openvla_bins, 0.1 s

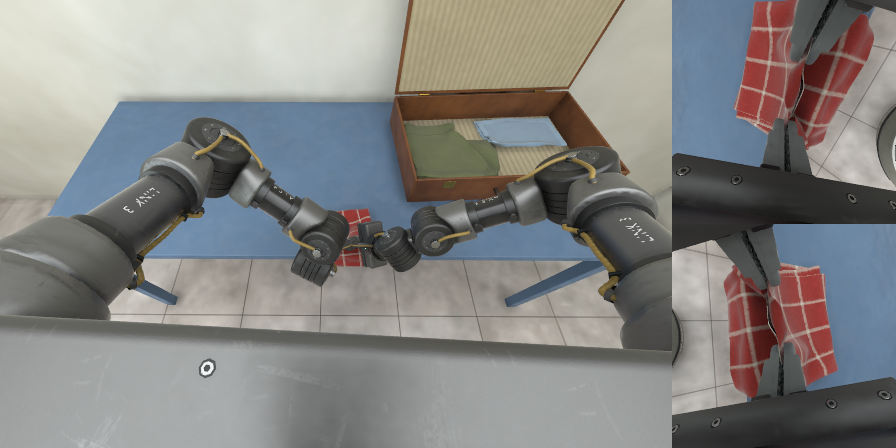R 55 47 766, -37 -3 93, -15 -99 -9, 3. L -31 59 758, 7 -10 99, 15 98 9, 2. Base. Head 3 60. Camera 751, 0 -50 -87

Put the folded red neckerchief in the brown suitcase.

128 130 129 130 128 128 0 128 130 129 128 128 128 0 128 128 128 128 128
